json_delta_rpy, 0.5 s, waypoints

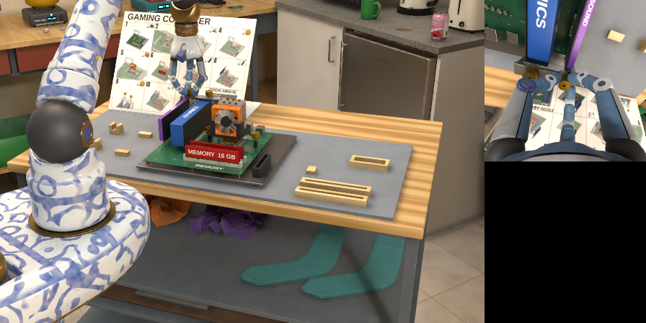R 586 221 122, 0 1 -100, -11 99 1, 15, tips 0 -15 147, 12 6 145, -8 15 146. Base. Camera -476 -910 638, 67 60 -43, 66 -75 -2

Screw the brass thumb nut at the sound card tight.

{"arm": {"position": {"x": 1.8, "y": -0.6, "z": -0.5}, "rotation": {"roll": -0.5, "pitch": 0.1, "yaw": -63.1}, "grip": 0.00, "thumb": {"thumb_x": 0.0, "thumb_y": 11.4, "thumb_z": -5.5}, "index": {"index_x": -10.8, "index_y": -5.8, "index_z": -6.1}, "middle": {"middle_x": 9.1, "middle_y": -13.4, "middle_z": -6.7}}, "base": {"forward": 0.4, "left": 0.0, "turn_left": -0.1}}
